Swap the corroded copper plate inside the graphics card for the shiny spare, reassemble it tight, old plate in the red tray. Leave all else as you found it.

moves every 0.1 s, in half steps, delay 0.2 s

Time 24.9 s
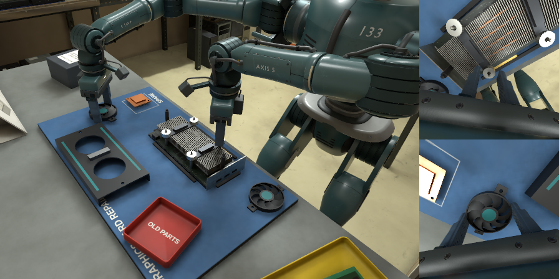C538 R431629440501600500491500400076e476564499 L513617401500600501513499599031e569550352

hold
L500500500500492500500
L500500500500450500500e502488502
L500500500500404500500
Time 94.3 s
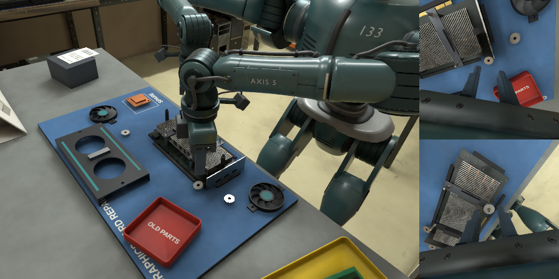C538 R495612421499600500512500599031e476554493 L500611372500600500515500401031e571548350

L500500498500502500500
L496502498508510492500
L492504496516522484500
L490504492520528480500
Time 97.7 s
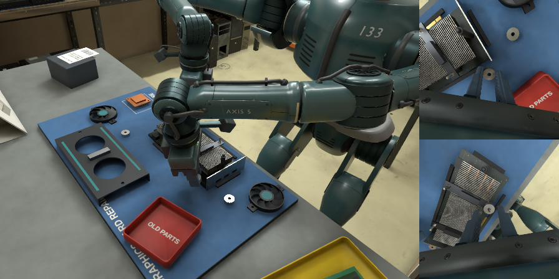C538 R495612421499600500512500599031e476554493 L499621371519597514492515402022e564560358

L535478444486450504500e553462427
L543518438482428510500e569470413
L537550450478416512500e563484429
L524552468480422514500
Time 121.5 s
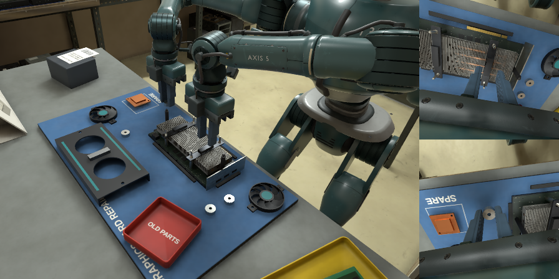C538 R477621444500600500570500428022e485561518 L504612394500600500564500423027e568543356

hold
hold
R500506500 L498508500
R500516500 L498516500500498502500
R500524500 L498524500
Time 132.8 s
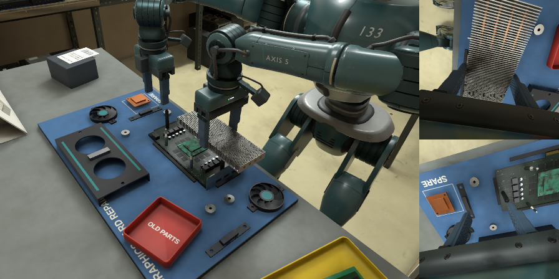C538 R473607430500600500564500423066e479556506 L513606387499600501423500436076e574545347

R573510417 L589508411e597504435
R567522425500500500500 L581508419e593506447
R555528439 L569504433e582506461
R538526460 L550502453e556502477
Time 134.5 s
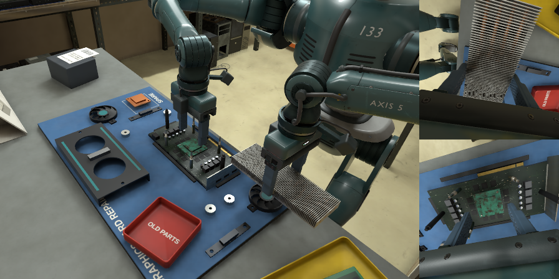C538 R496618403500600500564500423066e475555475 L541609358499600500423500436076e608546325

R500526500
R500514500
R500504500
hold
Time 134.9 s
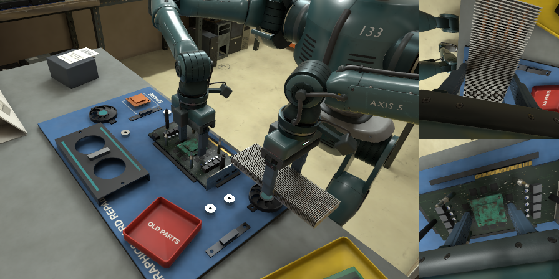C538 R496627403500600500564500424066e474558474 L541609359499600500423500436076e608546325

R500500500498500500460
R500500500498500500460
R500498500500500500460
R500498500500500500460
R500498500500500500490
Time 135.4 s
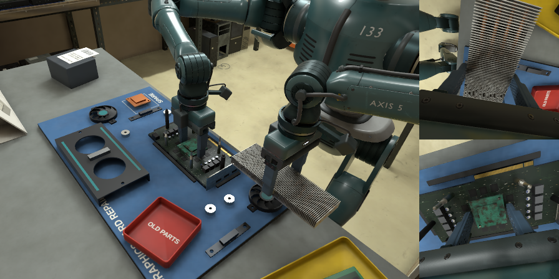C538 R496627403500600499564500424062e474559474 L541609359499600500423500436076e608546325

R500498500500500500490
R500500500500500500490
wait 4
R500482500
R500460502
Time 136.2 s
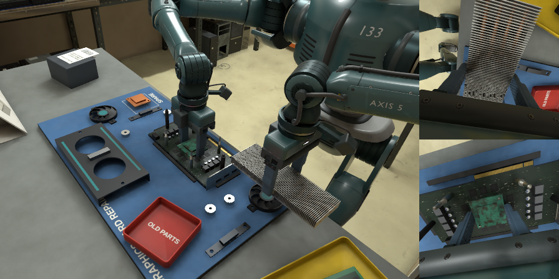C538 R496627403500600499564500424055e474559474 L541609359499600500423500436076e608546325

R502434500
R500424494e504464500
R494432462500496500500e508466468
R489452424500492500500e513476428
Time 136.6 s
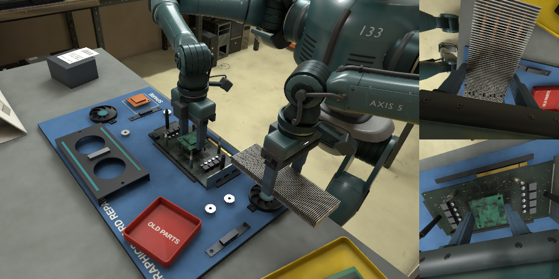C538 R496620403500600499564499423055e475556475 L541609359499600500423500436076e608546325

R485476392500488500500e519488402
R483494380500486500500
R481508380500486500500
R481516378498486502500
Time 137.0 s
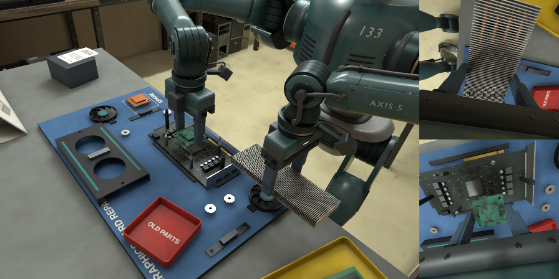C538 R494609389500600500568500427055e477550462 L541609358499600500423500436076e608546325

R483524382498486502500
R483530386498486500500
R483534400498486500500
R485536416498486502500
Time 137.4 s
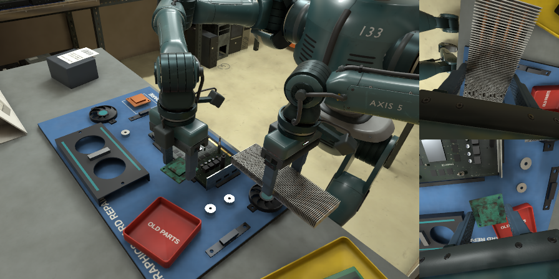C538 R489612364500600500575500434055e486554439 L541609359499600500423500436076e608546325

R489532438498488502500
R494526460498490502500
R494516480498494502500
hold
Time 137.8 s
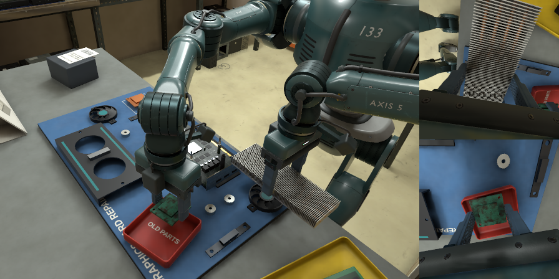C538 R487619346501600500581500442055e502561420 L541609358499600500423500436076e608546325

R500500498500498500500
hold
hold
R496506504
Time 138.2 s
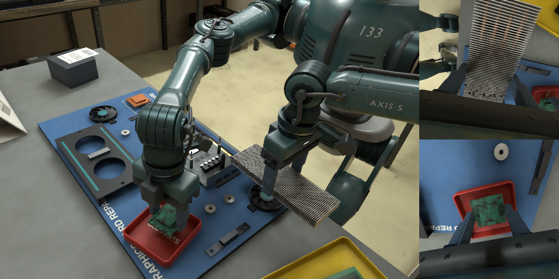C538 R486621344500600500583500444055e506563416 L541609359499600500423500436076e608546325

R492516504
R494524504
R498528502
R500526500
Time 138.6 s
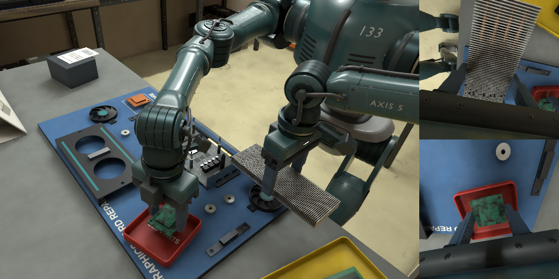C538 R486622344500600500583500445055e506564416 L541609359499600500423500436076e608546325

R500520500500500500510
R500510500500500502508
hold
R500502500500500500500
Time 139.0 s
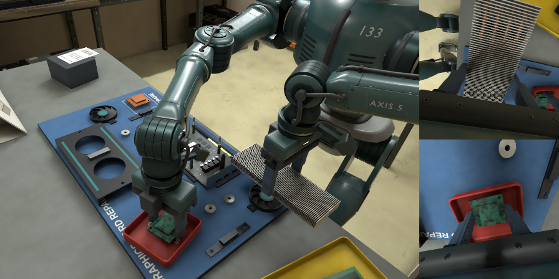C538 R485628344500600500583500445055e506567416 L541609358499600500423500436076e608546325

hold
hold
hold
hold
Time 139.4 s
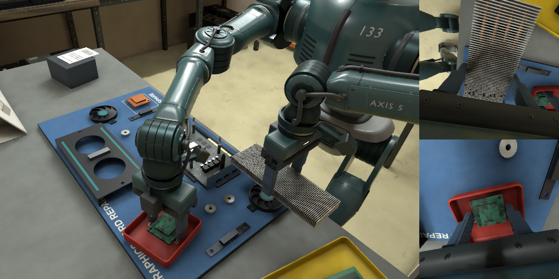C538 R485629344500600500583500444063e506567416 L541609359499600500423500436076e608546325

R500492500
R500482500
R500470500
R500464504500500500503
R492460524500502500500
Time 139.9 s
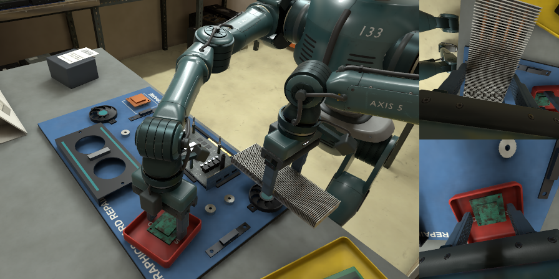C538 R485627344500600500583500445063e506566416 L541609359499600500423500436076e608546325

R485462550500504500500
R475462580500506500500
R471466602500506500500
R467472612502508498500
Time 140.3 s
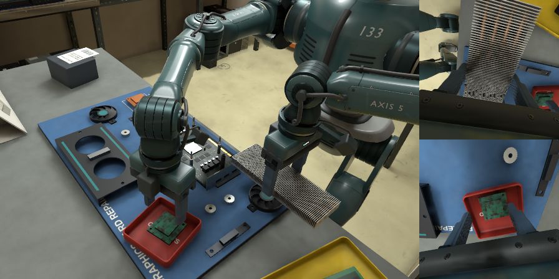C538 R484619349500600500582500443066e498561423 L541609358499600501423500436076e608546325

R465478616502508498500e439474613
R465482616502508498500
R465484618500508500500 L500498500
R465488616500506500500
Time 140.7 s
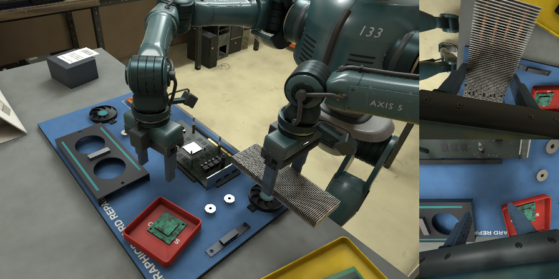C538 R477613372500600500579500439066e482555446 L541609359499600501423500436076e608546325

R465490616502506498500
R465494616502508498500
R465498616502508500500
R463502618502508500500
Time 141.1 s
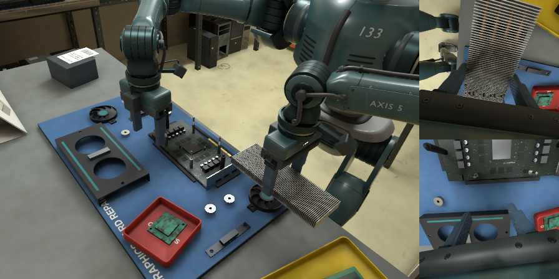C538 R470610396500600499576500435066e475553471 L541609358499600501423500436076e608546325

R465504616500506500500
R465508616500506500500e521510606
R465514614502508500500
R465522612502508500500
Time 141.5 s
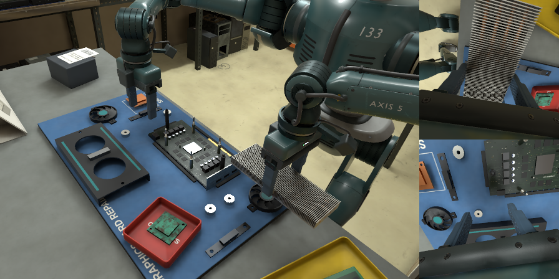C538 R463610421500600499572500431066e476556495 L541609358499600501423500436076e608546325

R467530610502508498500
R471534600500506500500
R475536582500506500500
R483528556500506500500
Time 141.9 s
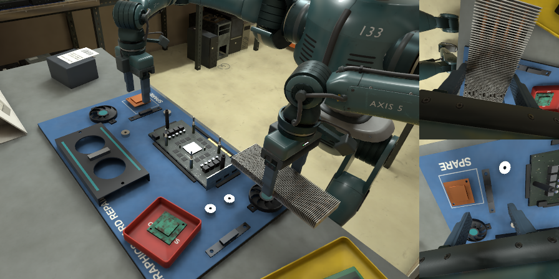C538 R456615445500600500569500427066e483560515 L541609358499600501423500436076e608546325

R488520534500506500500
R496510514
hold
R500500500
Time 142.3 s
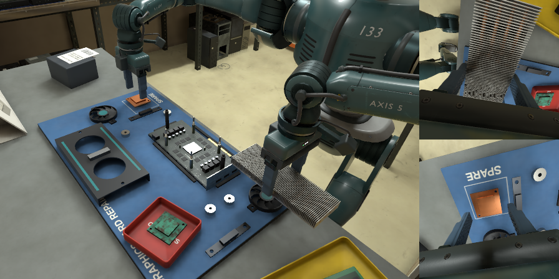C538 R452621458500600499565500424066e488563524 L541609358499600500423500436076e608546325

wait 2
R502506502
R504514502502502500500
R504524502
R502528500500500500500
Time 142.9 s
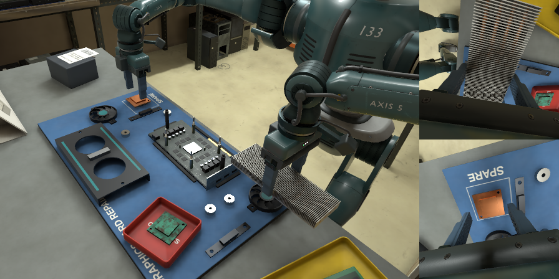C538 R452621459500600500565500424066e489563524 L541609358499600500423500436076e608546325

R502524500
R500518500
R500512500
R500504500
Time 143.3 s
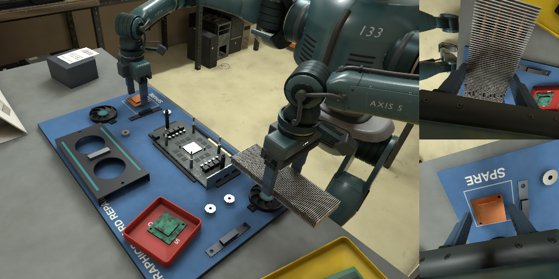C538 R453627459500600500565500424066e488563524 L541609358499600500423500436076e608546325

hold
R500498500500500500460
R500500500500500500460
R500500500500500500460
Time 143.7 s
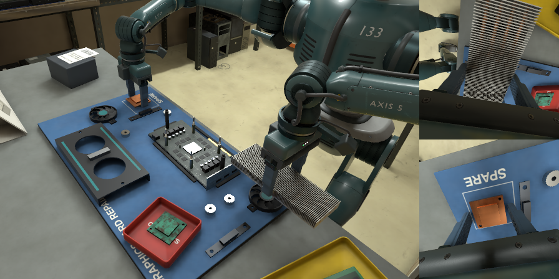C538 R453628459500600500565500424066e488564524 L541609358499600500423500436076e608546325

R500500500500500500490
R500500500500500500490
R500500500500500500490
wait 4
R504490494
R512478486
R526458468
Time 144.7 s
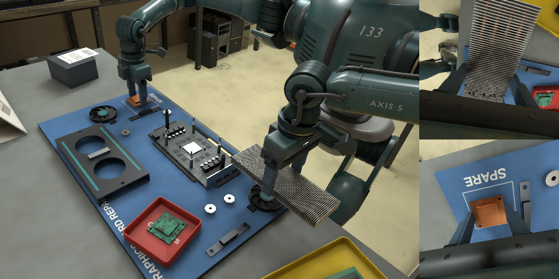C538 R453628459500600500565500424055e488564524 L541609358499600500423500436076e608546325

R538444454
R551438435
R561442425e473476450
R567452417e471468442
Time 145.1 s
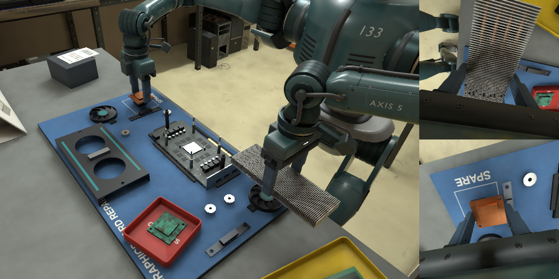C538 R457622454500600500565500424055e487562522 L541609359499600500423500436076e608546325

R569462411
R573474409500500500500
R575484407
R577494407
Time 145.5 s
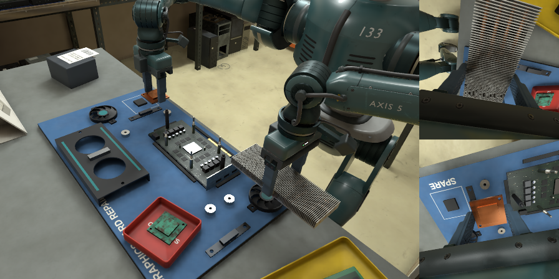C538 R471610435500600500565500424055e481557509 L541609358499600500423500436076e608546325

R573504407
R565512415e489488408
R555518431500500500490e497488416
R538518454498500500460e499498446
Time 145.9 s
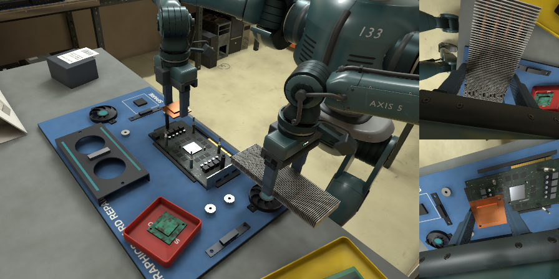C538 R487609415499600500565500424054e476553489 L541609358499600500423500436076e608546325

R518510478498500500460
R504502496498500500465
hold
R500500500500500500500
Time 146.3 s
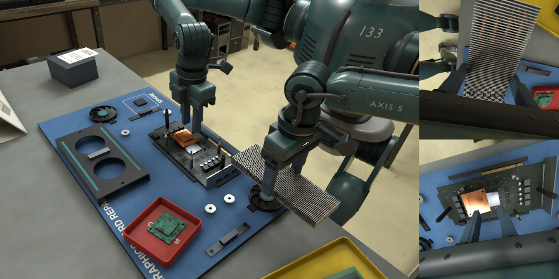C538 R495612405499600500565500424026e475552477 L541609358499600500423500436076e608546325

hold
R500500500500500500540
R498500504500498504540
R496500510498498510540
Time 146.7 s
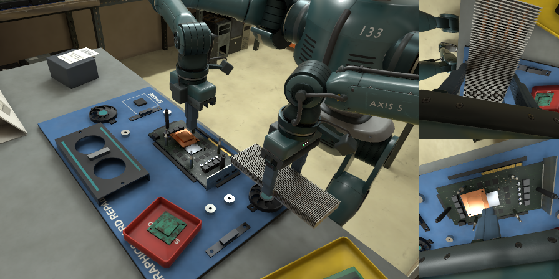C538 R495612405499600500565500424000e475552477 L541609358499600500423500436076e608546325

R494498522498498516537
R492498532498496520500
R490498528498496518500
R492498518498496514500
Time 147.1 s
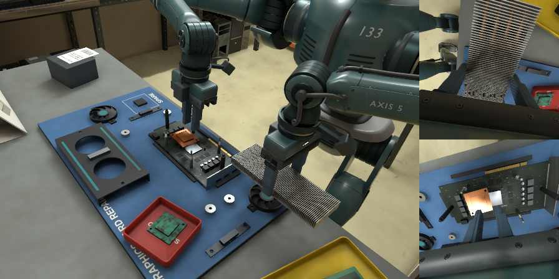C538 R495612407493600499565504424027e475551478 L541609358499600500423500436076e608546325

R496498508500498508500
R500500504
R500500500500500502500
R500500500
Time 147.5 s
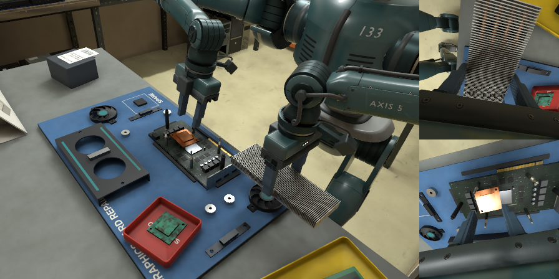C538 R493611411483598497567510426046e475551482 L541609358499600500423500436076e608546325

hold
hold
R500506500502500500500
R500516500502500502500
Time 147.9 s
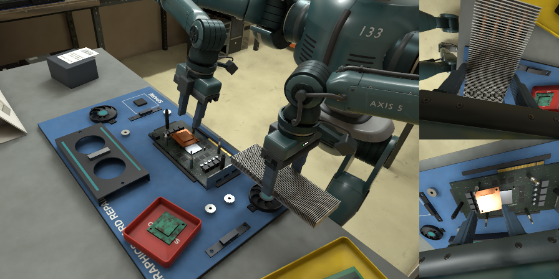C538 R493611411482598497566510426046e475550482 L541609358499600500423500436076e608546325

R496528500
R494538500
R492542500
R492542500
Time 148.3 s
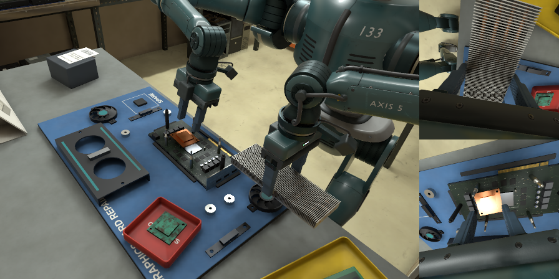C538 R493615411481598498566512426046e475552481 L541609358499600500423500436076e608546325

R492536500
R494526500
R498512500
R500504500
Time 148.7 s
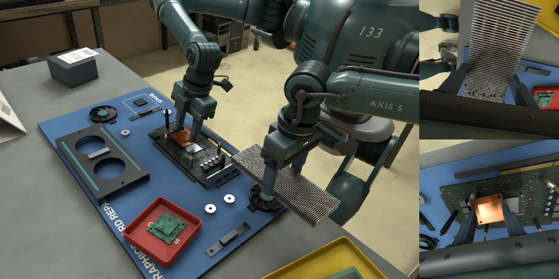C538 R491623411481598498566512426046e474556480 L541609358499600500423500436076e608546325

hold
R500500500500500500460
R500500500500500500460
R500500500500500500460
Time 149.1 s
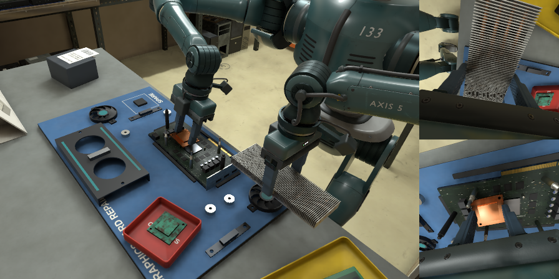C538 R491625411481598498566512426045e474557480 L541609358499600500423500436076e608546325

hold
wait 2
R502492500500502498500
R504486498500502494500
R508482490500502488500
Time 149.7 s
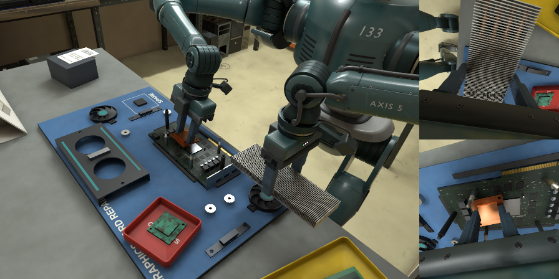C538 R491625411481598498566512426033e474557480 L541609358499600500423500436076e608546325

R514482482502502484500
R520484474502504480500e502490476
R522488470500504482500
R516492474500502486500
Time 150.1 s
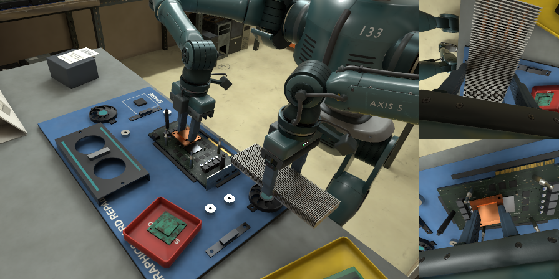C538 R492622409489599499566507425033e474556479 L541609359499600500423500436076e608546325

R512496482500502492500
R506498490
hold
hold
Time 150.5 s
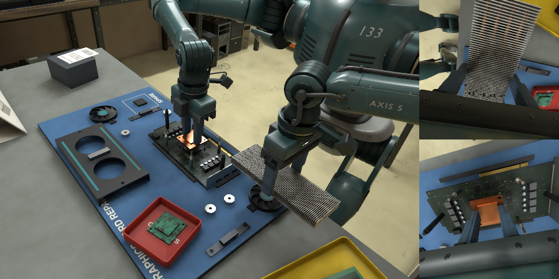C538 R496620404499600500565500424033e475555475 L541609358499600500423500436076e608546325

hold
R500506502
R498514502
R498522502
R500524502
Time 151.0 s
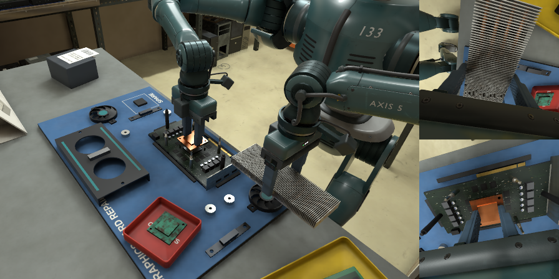C538 R496620403499600499564500424033e475555474 L541609358499600500423500436076e608546325

R500522500
R500516500
R500510500
hold
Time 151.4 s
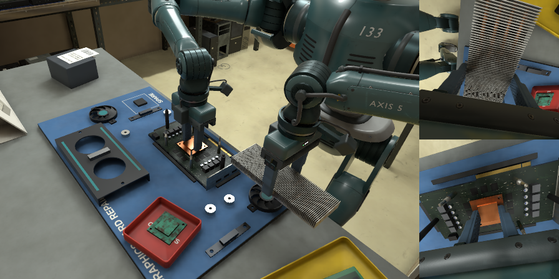C538 R496625404499600499564500424033e474558474 L541609358499600500423500436076e608546325

hold
R500504500500500500510
R500504500500500500508
hold
